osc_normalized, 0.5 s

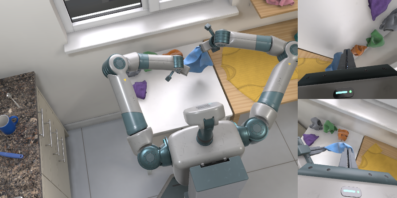R 640 -192 1099, 52 14 -84, 26 -97 0, 4. L 620 -45 968, 43 -16 -89, 62 77 16, 3. Base. Camera -485 254 2536, 52 -5 -85, -22 -97 -8

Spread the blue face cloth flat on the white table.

[0.126, -0.249, -0.048, -0.007, 0.041, 0.006, 0.94, 0.178, -0.049, 0.277, 0.128, 0.187, -0.498, 0.94, 0.000, 0.000, 0.000]
